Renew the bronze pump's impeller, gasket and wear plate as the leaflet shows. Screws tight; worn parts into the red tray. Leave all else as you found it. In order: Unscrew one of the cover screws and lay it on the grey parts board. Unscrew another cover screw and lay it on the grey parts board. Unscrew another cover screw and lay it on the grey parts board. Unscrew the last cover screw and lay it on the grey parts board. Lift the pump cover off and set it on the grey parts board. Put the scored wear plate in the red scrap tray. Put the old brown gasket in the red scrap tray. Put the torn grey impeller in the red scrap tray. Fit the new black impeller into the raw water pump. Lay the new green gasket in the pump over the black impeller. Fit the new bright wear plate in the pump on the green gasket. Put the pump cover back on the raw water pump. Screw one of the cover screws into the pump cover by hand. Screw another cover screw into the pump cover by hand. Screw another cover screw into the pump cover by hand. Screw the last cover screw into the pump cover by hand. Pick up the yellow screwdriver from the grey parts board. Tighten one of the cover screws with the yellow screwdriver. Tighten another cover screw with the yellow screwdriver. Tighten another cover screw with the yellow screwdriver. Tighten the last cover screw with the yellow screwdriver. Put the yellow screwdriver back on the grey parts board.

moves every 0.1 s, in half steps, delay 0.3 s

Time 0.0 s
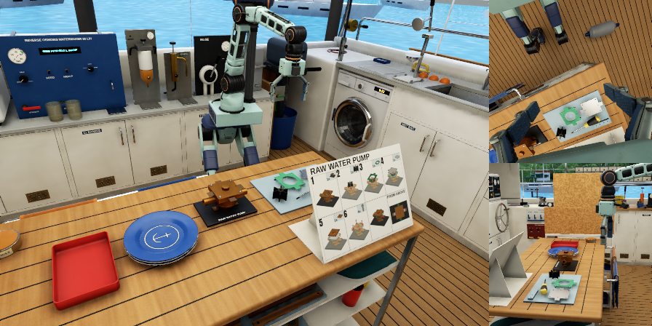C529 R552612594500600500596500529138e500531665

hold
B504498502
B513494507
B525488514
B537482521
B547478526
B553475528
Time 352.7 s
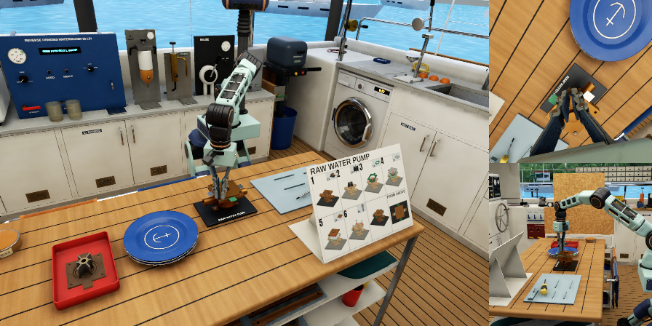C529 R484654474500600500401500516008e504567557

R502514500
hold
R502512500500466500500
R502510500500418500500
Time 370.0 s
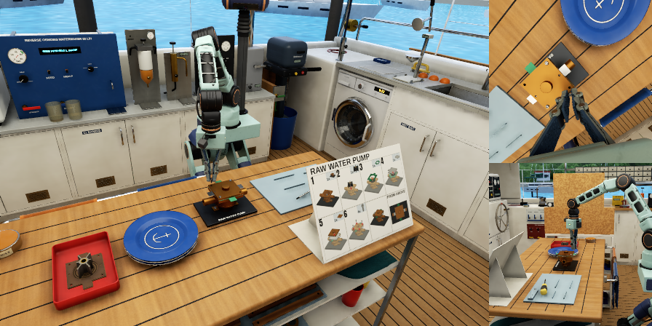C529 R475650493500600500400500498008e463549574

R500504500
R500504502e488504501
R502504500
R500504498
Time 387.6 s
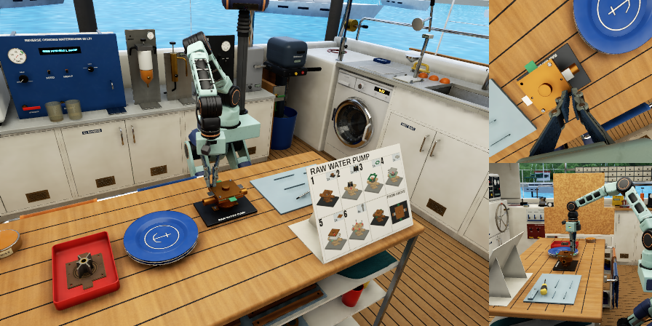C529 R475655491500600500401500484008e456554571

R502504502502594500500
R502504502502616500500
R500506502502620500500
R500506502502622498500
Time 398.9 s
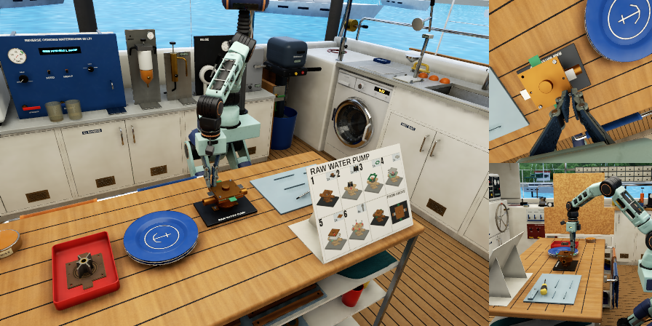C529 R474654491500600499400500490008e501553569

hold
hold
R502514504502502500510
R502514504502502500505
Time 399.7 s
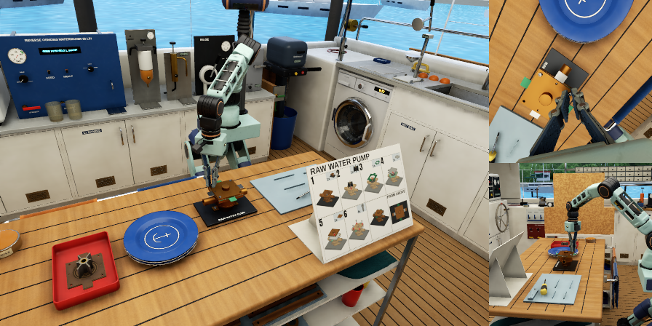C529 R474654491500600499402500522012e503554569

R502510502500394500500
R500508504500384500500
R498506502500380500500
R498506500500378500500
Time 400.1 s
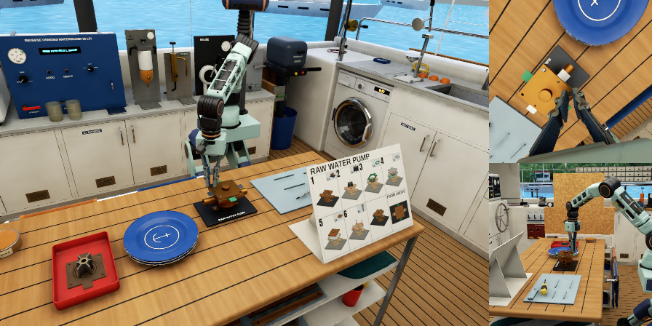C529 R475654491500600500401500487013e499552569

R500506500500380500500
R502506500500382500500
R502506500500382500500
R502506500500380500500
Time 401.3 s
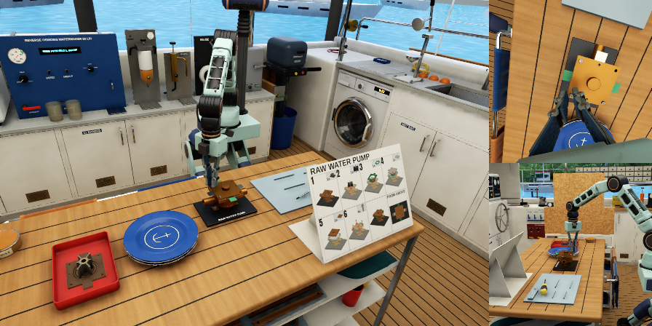C529 R475654491500600500594500466013e480549571

R500504498500382500500
R500504498500382502500
R500504500498382500500e466504500
R502504500500382500500
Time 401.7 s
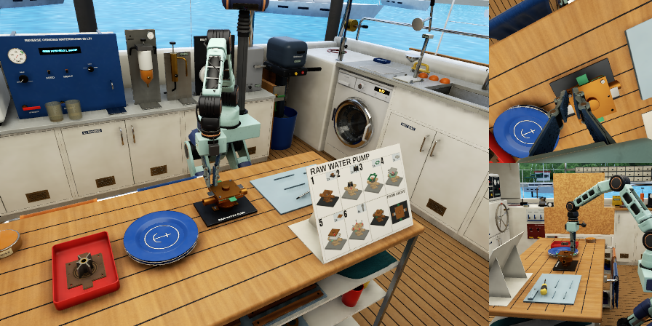C529 R475654491500600500585500552013e474549572

R500504500500382500500
R500504500500382500500
R500504500500380500500
R502504500500382500500
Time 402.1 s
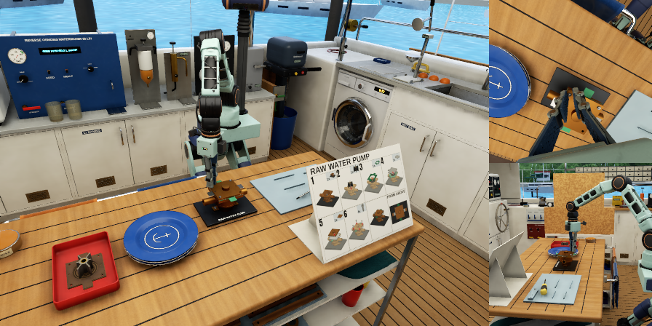C529 R474654491500600500514500599013e468550572

R502506500500382500500
R500506500500380500500
R500508502500380500500
R498510502500382500500e460518497
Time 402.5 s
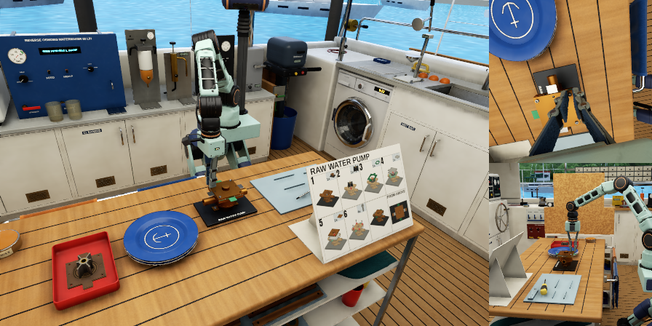C529 R475654491500600500432500573013e462552571

R498512502500410500500e460520497
R498512500500456500500e476514498
hold
hold
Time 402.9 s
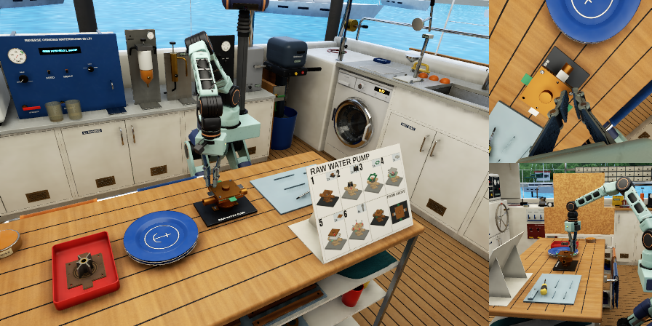C529 R475655491500600500400500495013e454555571

R496512502500500500493
R496512502500500500493
R496512500502502502494
R500510502502502502491
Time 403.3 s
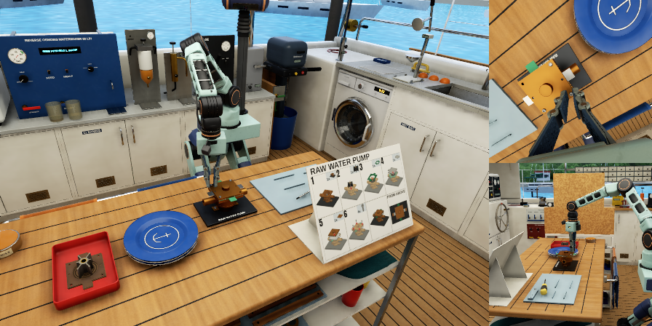C529 R475655491501600500401501484013e453556571

R500510502502510500500
R500510502500550498500
R500510502502594500500
R500512502502618500500
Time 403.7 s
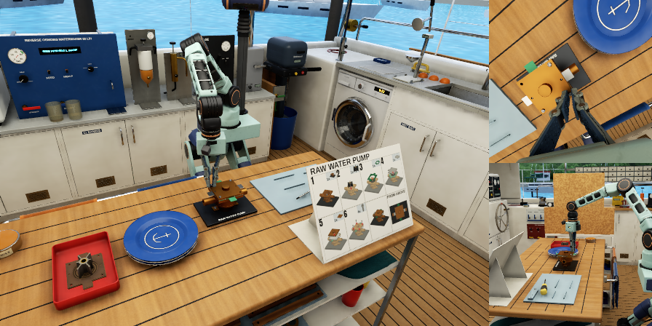C529 R475655491500600500401500484008e453556571

R500512502502622500500
R500512502502622500500
R500512502502624498500
R500512502502622498500
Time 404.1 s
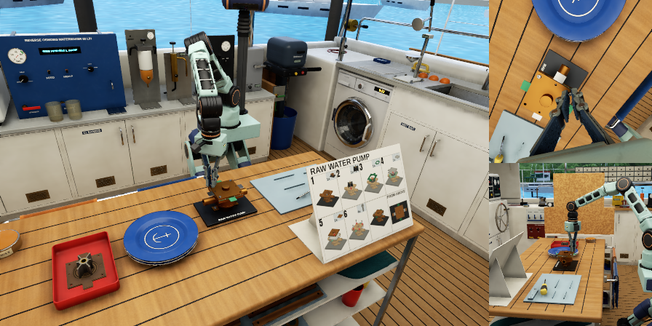C529 R475655491500600500413500549008e460553572

R500512502502622500500
R500512502502624500500
R500512504502624500500
R500512504502622500500
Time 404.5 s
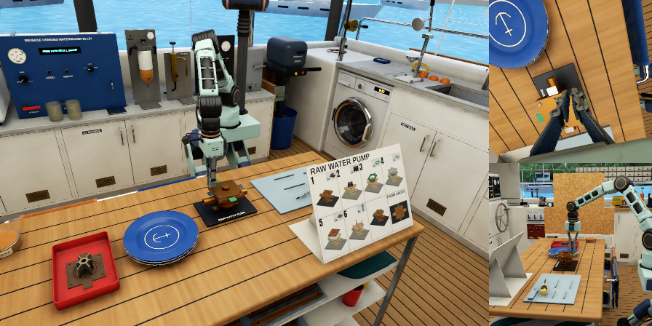C529 R475655491501600500483500599008e466551572

R500512504502622500500
R500512504502622500500
R500512504502622500500e522500497
R500512504502622498500
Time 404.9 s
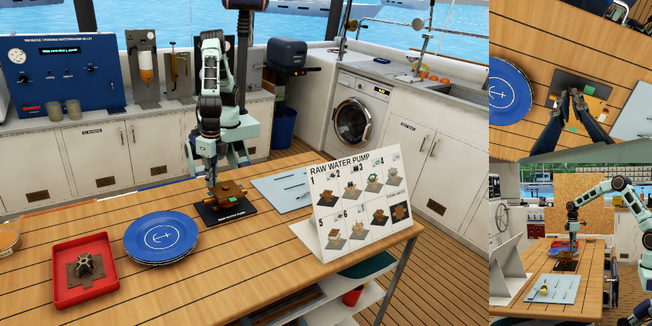C529 R475654491500600499566500575007e473549572

R502512504502622498500
R502512504504622500500
R502512504504622500500
R502512504502622498500
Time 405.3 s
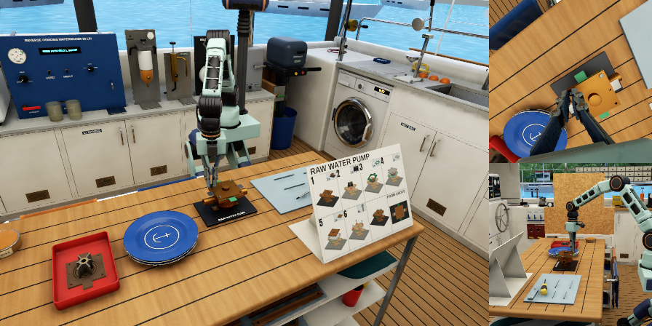C529 R474654491500600499600500496008e478549572

R502512504502622498500
R502512504502622498500
R502512504502620500500
R504514504502622500500
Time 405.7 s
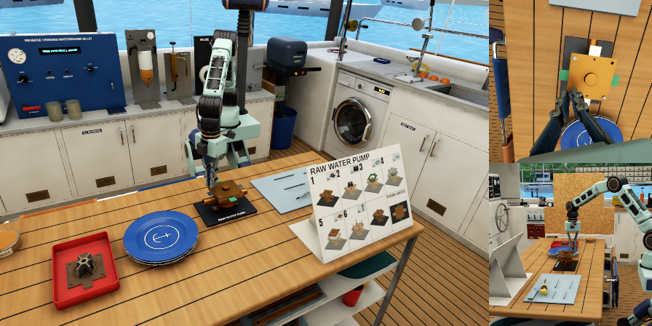C529 R474654491500600499560499420008e484549571

R504514504502622500500
R504514504502622500500
R502514504502622500500
R502514504502624500500
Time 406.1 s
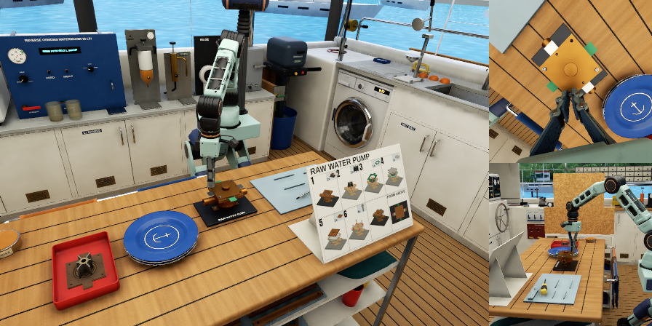C529 R474654491500600500475500403008e491550570

R502514504502620500500
R502514504502620500500
R502514504502614500500
R502514504502574500500
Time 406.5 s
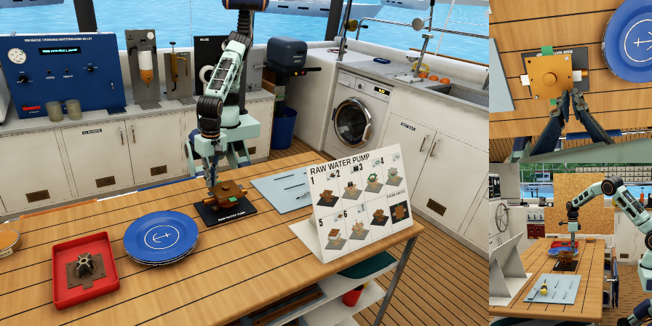C529 R474654491500600500409500458007e498552569

hold
hold
hold
R502514504502502500510
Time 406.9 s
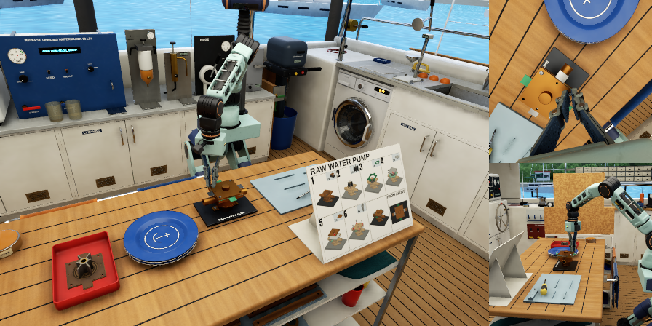C529 R474654491500600499402500521008e502554569

R502514504502502500508
hold
hold
R502508502
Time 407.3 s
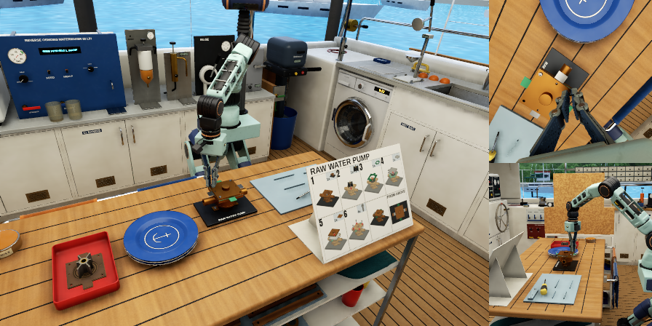C529 R474654491500600499402500521012e502554569

R502498502
R510482505502498500500
R522466507500490500500
R549466509498476500500
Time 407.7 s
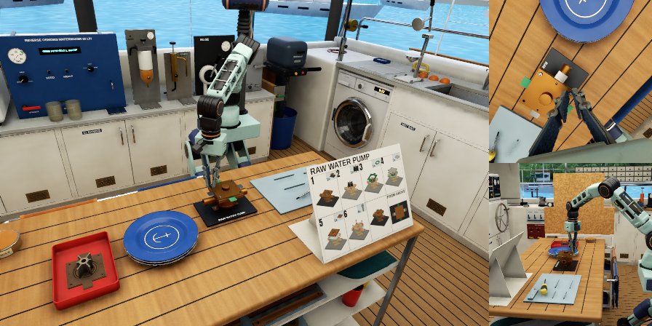C529 R474654491500600500402500521014e502554569

R583486517500456500500
R608498521500442500500
R614502523500438500500
R618502526500436500500
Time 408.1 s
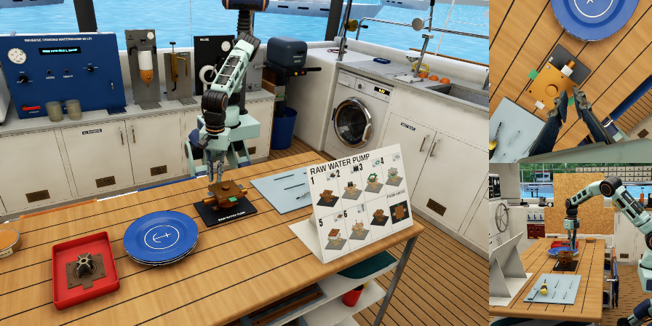C529 R482649493500600500400500508016e505550574

R618504526500436500500
R618504524500436498500
R618504524500436498500
R618502526500436498500
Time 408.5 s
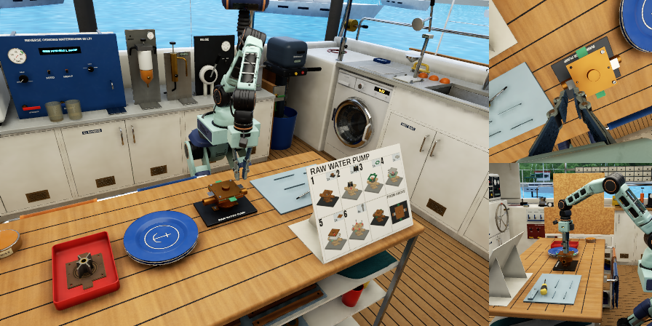C529 R507649498500600500408500461016e510547581

R616502527500436500500
R614504525500436500500
R620504526500434498500
R620504526500436498500
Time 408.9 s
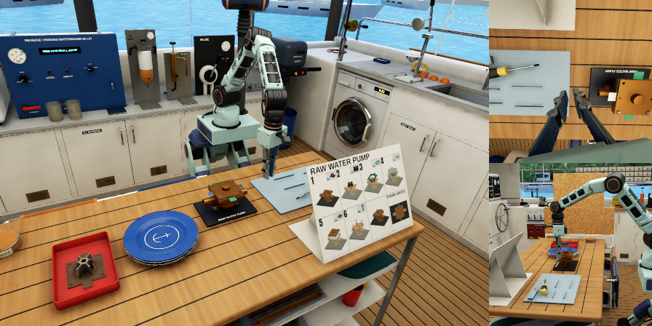C529 R533650504500600500437500422016e516548584

R616504525500438500500
R618506526500436500500
R616504525500436498500
R614512525500438498500
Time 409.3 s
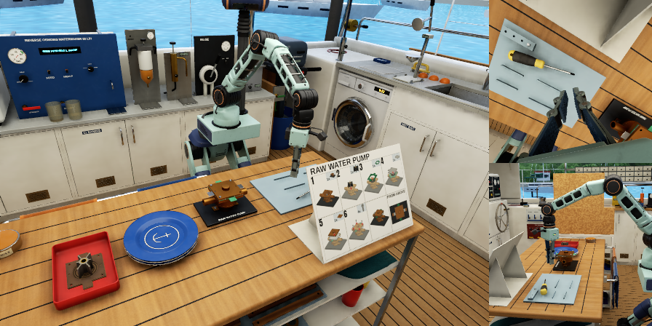C529 R558651509500600500481500402016e524552584

R606528523500442498500
R586548520500452498500
R549562509500472498500
R524566504500488498500
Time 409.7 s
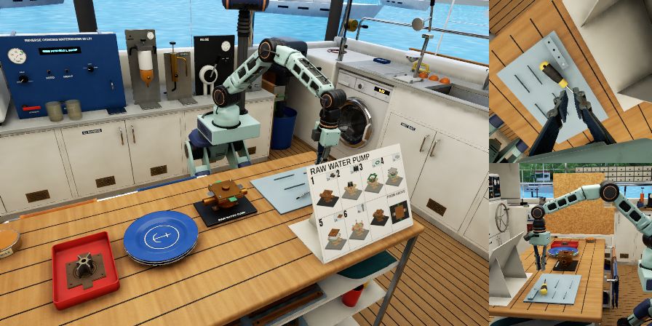C529 R583653515500600500528500404016e533561582

R508558501500496498500
R502540502
R500520500
R500504500
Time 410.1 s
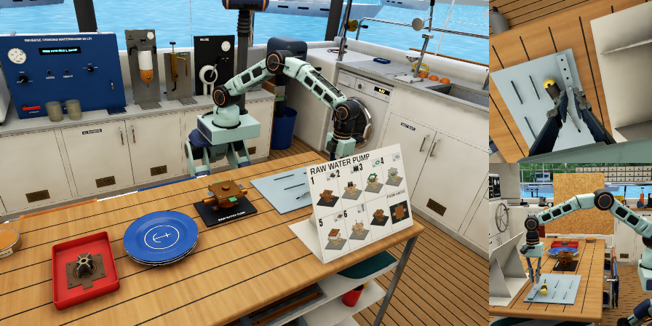C529 R593666517500600500546501411016e538568579

hold
hold
R500510498
R500518498
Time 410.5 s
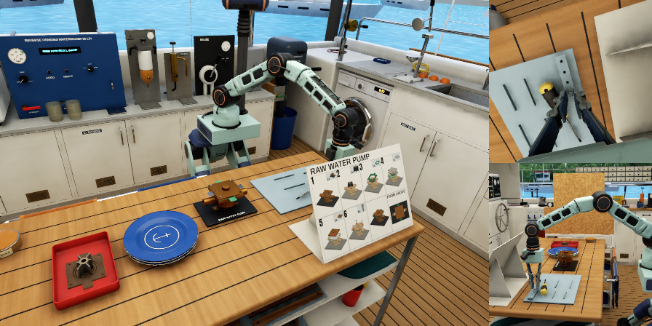C529 R593670517500600500546500411016e539569579

R498516500
hold
R500500500
hold
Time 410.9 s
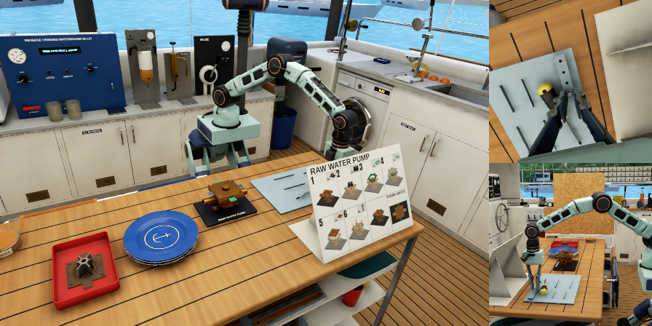C529 R593672517500600500546500411016e539569578

R500500500500500500484
hold
hold
hold
hold
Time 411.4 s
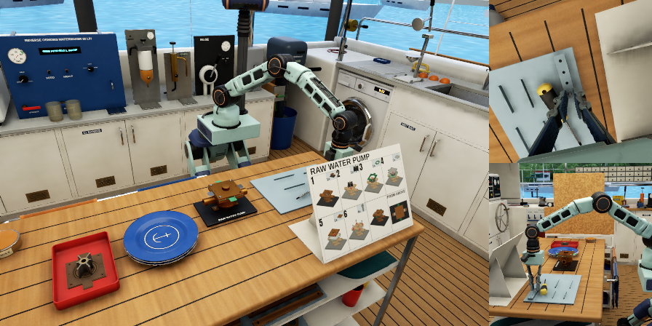C529 R593672517500600500546500411013e539569578

hold
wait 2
R500488500
R500474500
R500452500
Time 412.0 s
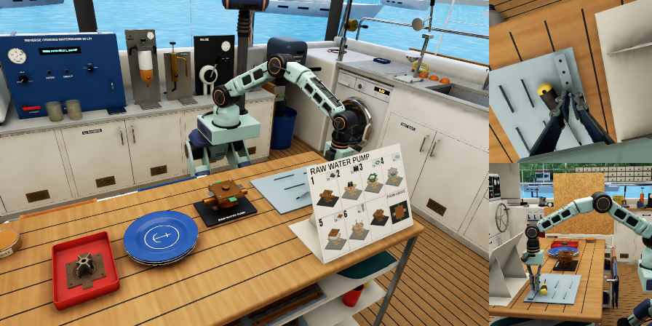C529 R593672517500600500546500411008e539569578

R496438496500492500500
R473440490500464500500
R449458483500432502500
R430476476500410500500
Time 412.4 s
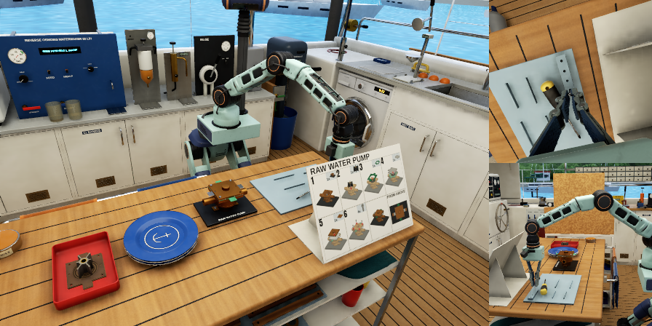C529 R593663517501600500548500412008e537566580

R426484473500398500500
R422488471500392500500
R422488473500392502500
R420490471500392500500
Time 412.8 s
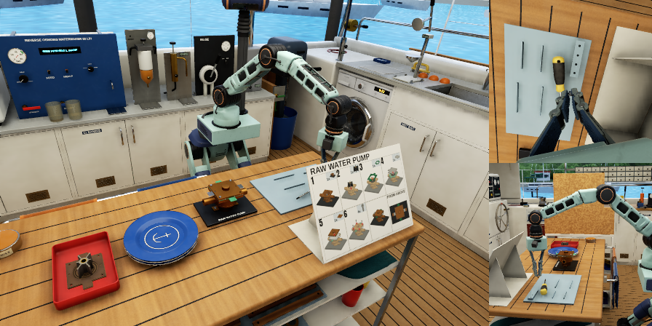C529 R579656512501600500590499457008e526559577

R420488471500390500500
R422490473500392500500
R422490473498390502500
R422490473498392500500
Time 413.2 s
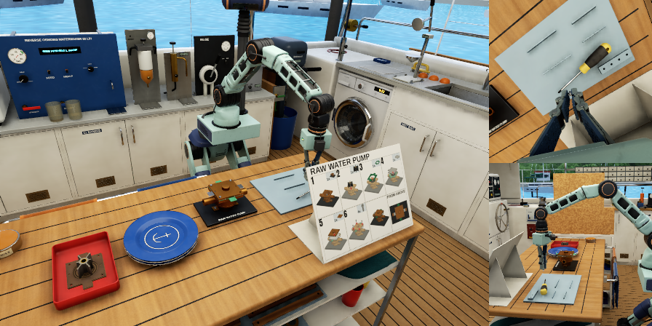C529 R562654506501600500593499536008e514555573

R420488473500390500500e435494484
R420488471500390500500e435498484
R422490471500392502500e439500486
R422490473498392502500e443502490
